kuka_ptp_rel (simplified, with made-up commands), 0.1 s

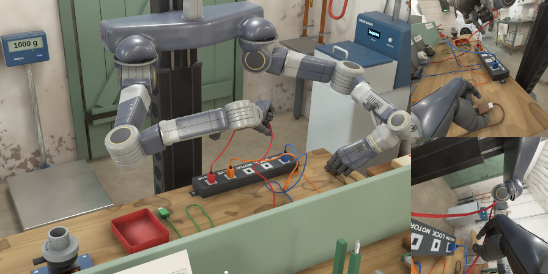R joints 23 76 -74 90 134 -74 -105, 350 88 165, 0 66 -75, -89 34 30, 1, tips 15 37 124, 16 62 125, 7 43 72, -10 41 64, -22 39 58. L joints 50 78 -89 54 122 -106 -70, 437 285 31, -52 -2 -85, -2 100 -1, 24, tips 15 -19 124, 15 -74 126, 6 -44 74, -10 -40 66, -21 -39 59. Torso joints 470. Base. Camera 1516 -717 900, -78 40 -48, 46 89 0

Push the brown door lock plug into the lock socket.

R: GRIP(0.8)
L: PTP_REL {A1 0.08, A2 -0.54, A3 -0.12, A4 0.03, A5 -0.44, A6 0.32, A7 -0.27}
L: GRIP(16.2)
L: SET_index({index_x 0.0, index_y 1.2, index_z 0.0})
